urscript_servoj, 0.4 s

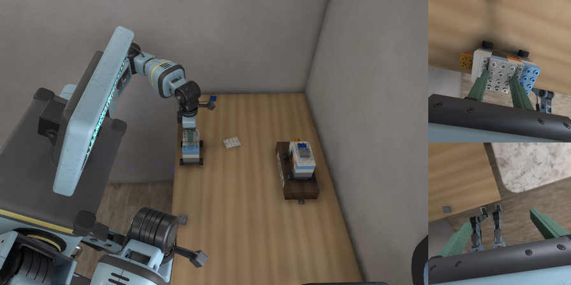R joints 151 52 -92 124 -61 97 -106, 376 -212 294, 0 0 -100, 0 -100 0, 110. L joints 114 89 -85 131 -91 89 -132, 356 397 114, 0 -1 -100, 9 -100 1, 41. Torso joints 360. Base. Camera 502 -498 1066, -4 67 -74, 100 6 0
servoj([2.6413, 0.9039, -1.6055, 2.1724, -1.0719, 1.6996, -1.8458]) # right
rq_move(0) # right
servoj([1.9818, 1.5468, -1.4841, 2.2842, -1.5870, 1.5455, -2.3097]) # left
rq_move(160) # left
set_torso([0.360])
set_base([0.000, 0.000, 0.0000])

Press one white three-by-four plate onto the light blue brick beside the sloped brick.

servoj([2.6423, 0.9020, -1.6050, 2.1706, -1.0712, 1.7002, -1.8456]) # right
servoj([1.9777, 1.5484, -1.4800, 2.2811, -1.5859, 1.5473, -2.3140]) # left
rq_move(131) # left
set_base([0.000, 0.000, 0.0001])
